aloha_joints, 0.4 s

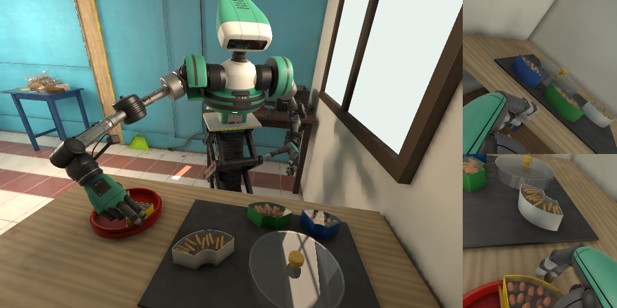R joints 52 61 -35 56 108 -76 -43, 536 -452 49, -20 33 -92, 87 49 -1, 71, tips 16 3 125, 24 89 125, 6 91 126, -10 42 60, -22 40 55. L joints -18 41 -16 132 27 -11 79, 401 66 71, 26 -93 -26, -96 -26 -1, 96, tips 15 12 123, 21 -106 124, 4 -106 125, -13 -107 122, -28 -104 102. Torso joints 211. Base. Camera 1055 -333 467, -85 27 -44, 29 96 3
[-0.321, 0.723, -0.274, 2.307, 0.473, -0.199, 1.385, 1.00, 0.015, 0.012, 0.123, 0.021, -0.106, 0.124, 0.004, -0.106, 0.125, -0.013, -0.107, 0.122, -0.028, -0.104, 0.102, 0.912, 1.071, -0.616, 0.982, 1.882, -1.325, -0.742, 0.74, 0.016, 0.003, 0.125, 0.024, 0.089, 0.125, 0.006, 0.091, 0.126, -0.010, 0.042, 0.060, -0.022, 0.040, 0.055, 0.211, 0.000, 0.000, 0.000]

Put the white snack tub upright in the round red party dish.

[-0.320, 0.724, -0.275, 2.304, 0.474, -0.197, 1.385, 1.00, 0.015, 0.012, 0.123, 0.021, -0.106, 0.124, 0.004, -0.106, 0.125, -0.013, -0.107, 0.122, -0.028, -0.104, 0.102, 1.002, 1.084, -0.654, 1.041, 1.873, -1.323, -0.595, 0.80, 0.015, 0.000, 0.125, 0.024, 0.092, 0.125, 0.006, 0.093, 0.126, -0.010, 0.041, 0.066, -0.021, 0.039, 0.060, 0.212, 0.000, 0.000, 0.000]
